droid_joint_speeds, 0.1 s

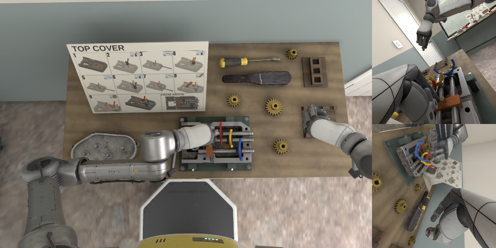R joints -18 47 20 120 -99 57 86, 460 -393 194, 71 -17 -68, 21 98 -3, 6, tips 16 35 134, 17 67 136, 7 47 80, -11 44 71. L joints 29 35 -73 128 18 -44 25, 392 -79 91, 7 -33 -94, -30 89 -33, 0, tips 22 -48 87, 18 -53 135, 6 -47 80, -11 -43 72. Torso joints 818. Base. Camera 273 -6 1051, 18 1 -98, -1 -100 -1

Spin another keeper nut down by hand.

[0.01, 0.00, -0.01, -0.01, -0.01, 0.00, 0.01, 0.94, 0.000, 0.000, 0.000, 0.000, 0.000, 0.000, 0.000, 0.000, 0.000, 0.000, 0.000, 0.000, -0.09, -0.01, -0.03, 0.07, -0.10, -0.06, 0.01, 1.00, 0.000, 0.000, 0.000, 0.000, 0.000, 0.000, 0.000, 0.000, 0.000, 0.000, 0.000, 0.000, 0.000, 0.000, 0.000, 0.00]
